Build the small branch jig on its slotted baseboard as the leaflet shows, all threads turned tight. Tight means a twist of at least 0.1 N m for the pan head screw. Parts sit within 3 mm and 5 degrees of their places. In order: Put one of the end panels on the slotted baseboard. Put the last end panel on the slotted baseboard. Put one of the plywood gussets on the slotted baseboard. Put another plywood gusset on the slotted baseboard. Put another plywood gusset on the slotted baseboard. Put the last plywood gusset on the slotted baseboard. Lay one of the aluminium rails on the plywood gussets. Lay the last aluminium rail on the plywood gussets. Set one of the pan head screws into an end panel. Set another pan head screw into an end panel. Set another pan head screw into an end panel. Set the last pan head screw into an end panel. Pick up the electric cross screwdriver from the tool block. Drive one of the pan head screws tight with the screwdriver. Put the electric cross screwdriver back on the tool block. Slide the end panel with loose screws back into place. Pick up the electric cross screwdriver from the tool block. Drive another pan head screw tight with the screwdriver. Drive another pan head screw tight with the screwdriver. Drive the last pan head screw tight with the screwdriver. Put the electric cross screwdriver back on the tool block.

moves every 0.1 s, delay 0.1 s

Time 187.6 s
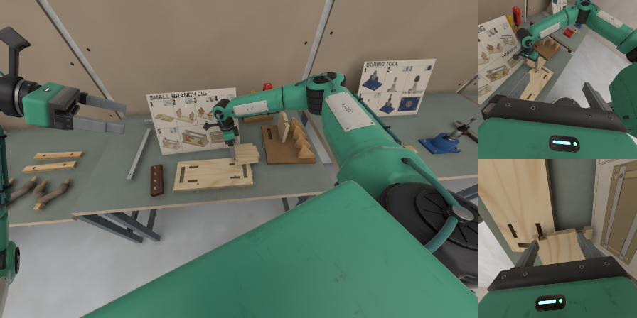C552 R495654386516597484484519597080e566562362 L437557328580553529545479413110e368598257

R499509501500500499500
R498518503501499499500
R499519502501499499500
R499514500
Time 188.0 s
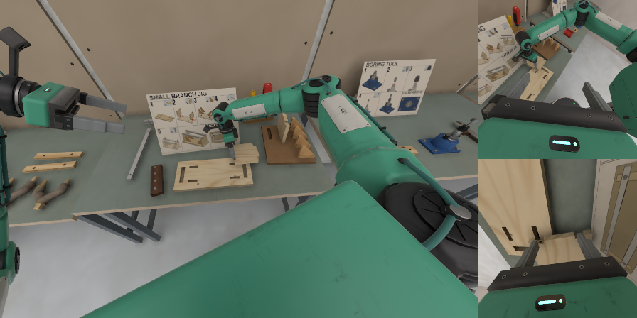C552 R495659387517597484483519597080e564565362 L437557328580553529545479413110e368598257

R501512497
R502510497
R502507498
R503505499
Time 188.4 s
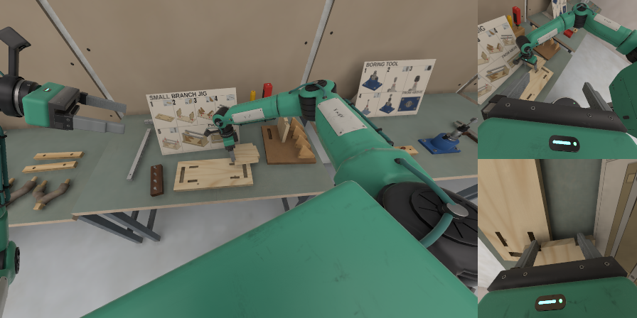C552 R495664386517597485483518597080e562568362 L437557328580553529545479413110e368598257

hold
hold
hold
R501499499500500500460
R501499499500500500460
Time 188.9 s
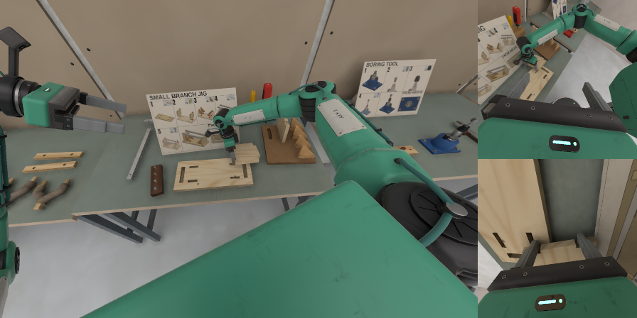C552 R495665386517597485483518597080e562568362 L437557328580553529545479413110e368598257

R501499499500500500460
R501499499500500500490
R501499499500500500490
R501499499500501500490
hold
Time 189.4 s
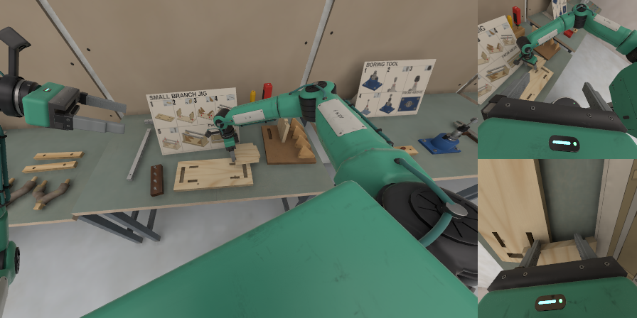C552 R496665386517597485483518597069e563568362 L437557328580553529545479413110e368598256

R500499499500500500500
hold
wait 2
R500486499500500502500
R499473498500501507500
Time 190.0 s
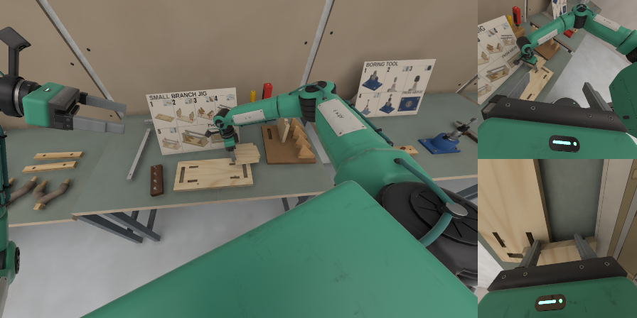C552 R496665386517597484483519597069e562568362 L437557328580553529545479413110e368598256

R497464498500502517500
R495461496499503526500
R496460495498504530500
R497460494498504531500
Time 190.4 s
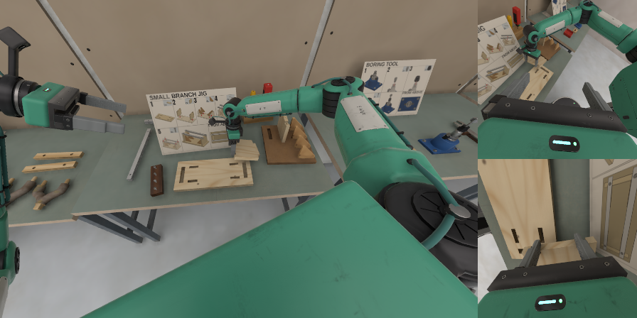C552 R494650385488598484482514597069e578564360 L437557328580553529545479413110e368598256

R498461491498504532500e554504480
R499462488498504533500e551507477
R503464484498504532500
R506467482499504532500
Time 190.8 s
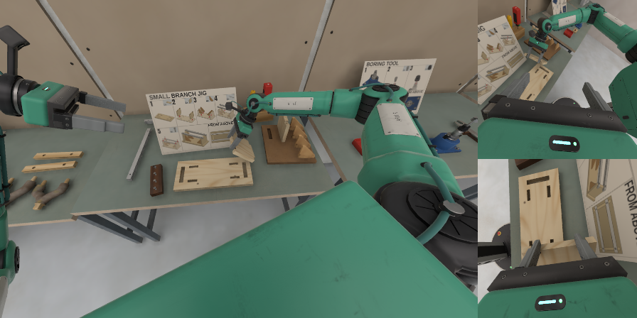C552 R493634381445582483483508598068e601565352 L437557328580553529545479413110e368598257

R509473479499504531500
R512478479499503530500
R513484480499503528500
R513489482499503525500
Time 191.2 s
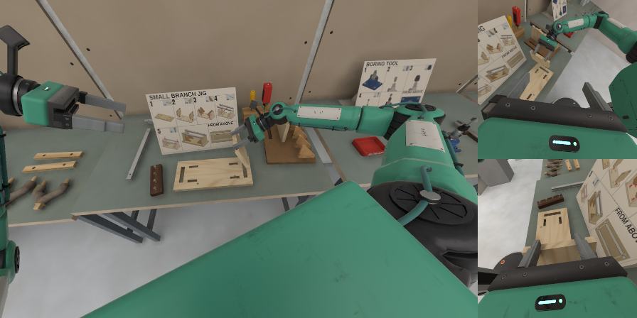C552 R497624373414550486486502599068e620571338 L437557328580553529545479413110e367598257

R514493483498503523500
R517497484499503521500
R521507486500502516500
R522514487500501511500
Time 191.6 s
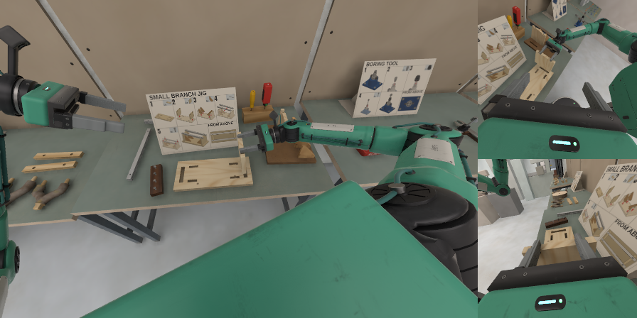C552 R503622367403520490490500599068e630579326 L437557328580553529545479413110e367598257

R514511491500501506500
hold
hold
R499499499
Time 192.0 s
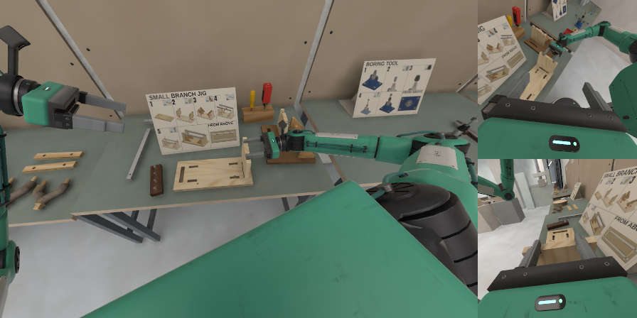C552 R508626364401513491491499600068e633582321 L437557328580553529545479413110e367598257

R500500498
R499503497500500499500
R497507497499500498500
R496509497
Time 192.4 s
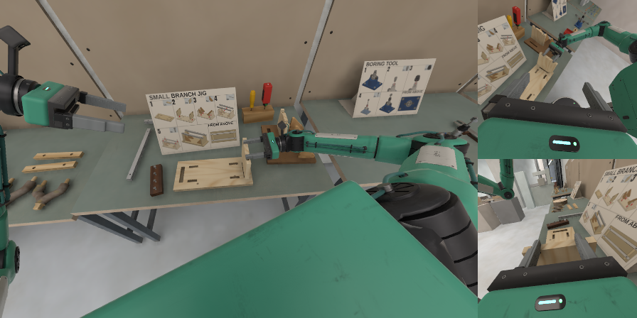C552 R508628364401514491491500600068e633582321 L437557328580553529545479413110e367598257

R497509498500500499500
R499508498
R500508499500500499500
R500512499e496504503
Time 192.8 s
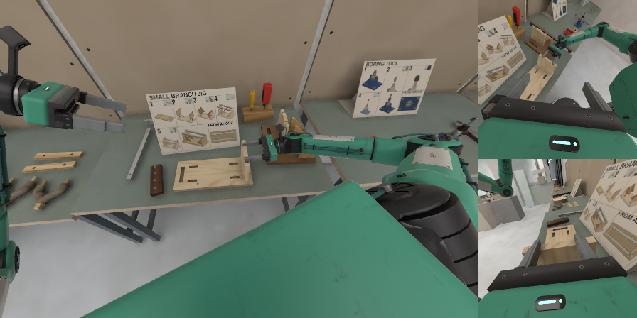C552 R507631364402515491491500600069e631584322 L437557328580553529545479413110e367598257

R500515499e496504503
R500516499
hold
hold
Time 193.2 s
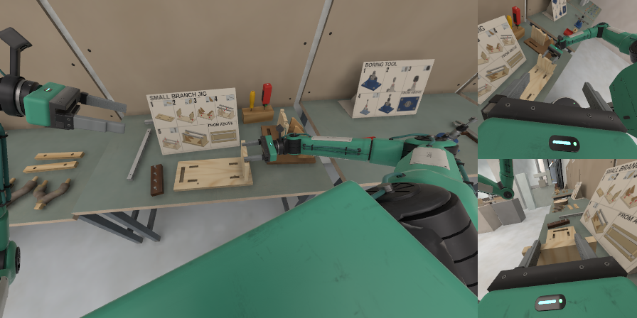C552 R506631364401512491490500600069e631585323 L437557329580553529545480413110e367599258

hold
R502510500
R502503499
R502496499
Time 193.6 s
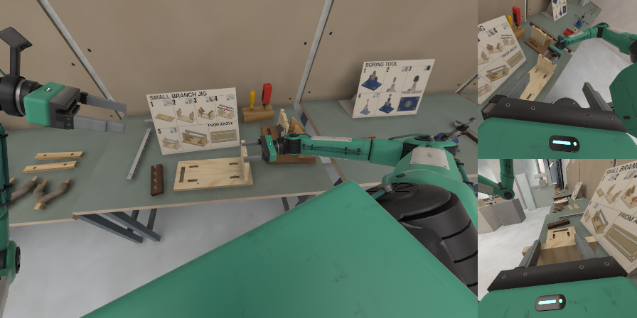C552 R506631364401512491490500600069e631585323 L437557329580553529545479413110e368598258

R502490499
R502489498
hold
hold
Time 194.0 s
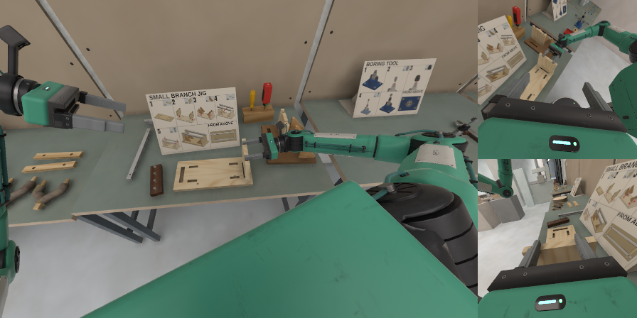C552 R507628363402516491491501600069e632581322 L437557328580553529545479413110e367598257

hold
hold
hold
R499498499
hold
